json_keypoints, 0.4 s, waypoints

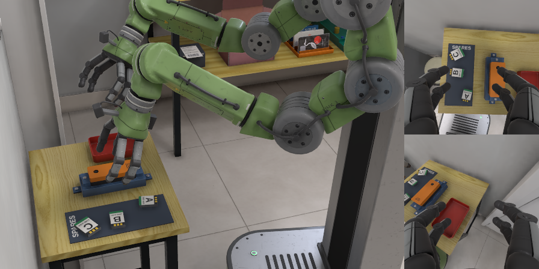R 560 -211 784, 52 47 -71, 67 -74 0, 90, tips 18 -56 147, 18 50 147, -18 50 147, -18 -50 147. L 517 81 775, 40 7 -91, 23 -97 3, 89, tips 18 55 147, 18 -50 147, -18 -50 147, -18 50 147. Base. Camera 428 1108 1552, -8 -82 -57, -100 9 1
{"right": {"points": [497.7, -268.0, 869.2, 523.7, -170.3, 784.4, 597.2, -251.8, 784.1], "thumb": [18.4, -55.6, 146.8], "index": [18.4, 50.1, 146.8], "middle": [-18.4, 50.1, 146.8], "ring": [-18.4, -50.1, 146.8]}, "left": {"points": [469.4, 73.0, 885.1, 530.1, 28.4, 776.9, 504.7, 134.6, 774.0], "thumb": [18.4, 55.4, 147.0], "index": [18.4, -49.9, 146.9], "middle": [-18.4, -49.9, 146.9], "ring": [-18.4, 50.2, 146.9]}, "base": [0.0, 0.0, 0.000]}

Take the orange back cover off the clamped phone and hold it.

{"right": {"points": [497.9, -268.1, 869.2, 534.4, -182.1, 784.4, 586.9, -240.2, 784.1], "thumb": [18.4, -41.7, 143.7], "index": [18.4, 30.2, 130.3], "middle": [-18.4, 30.2, 130.3], "ring": [-18.4, -30.2, 130.3]}, "left": {"points": [458.9, 6.5, 860.3, 542.7, -20.5, 768.0, 524.2, 64.1, 767.1], "thumb": [18.4, 41.5, 147.0], "index": [18.4, -39.3, 146.9], "middle": [-18.4, -39.3, 146.9], "ring": [-18.4, 39.5, 146.9]}, "base": [-0.1, 0.1, 0.000]}
